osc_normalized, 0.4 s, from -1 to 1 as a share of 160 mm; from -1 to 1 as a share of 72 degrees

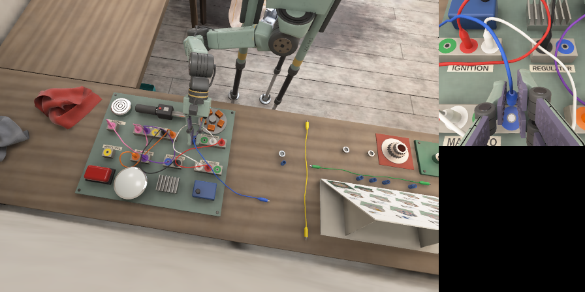R 653 -287 70, 70 -2 -72, -3 -100 0, 11. Base. Camera 932 -192 772, -35 -1 -94, -12 99 4

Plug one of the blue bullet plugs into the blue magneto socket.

[-0.105, 0.005, 0.073, 0.000, -0.002, 0.000, 0.91, 0.000, 0.000, 0.000]
